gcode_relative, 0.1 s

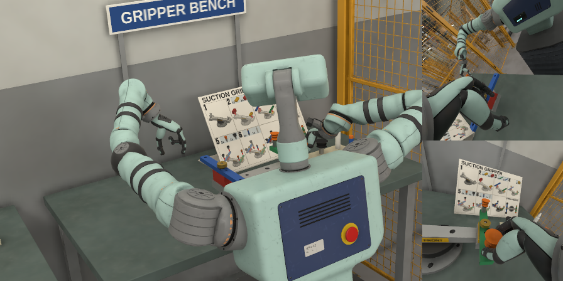R 492 -364 142, 25 42 -87, 87 -50 1, 10, tips 14 26 104, 18 48 105, 4 50 105. L 570 58 234, 0 0 -100, 51 86 0, 31, tips 13 -9 104, 13 -70 105, 6 -37 62. Base. Camera -849 682 845, 83 -44 -36, -49 -87 -7

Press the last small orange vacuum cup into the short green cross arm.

T1 G91 G1 X-0.1 Y0.2 Z-1.4 A0.0 B0.0 C0.0 S0.0
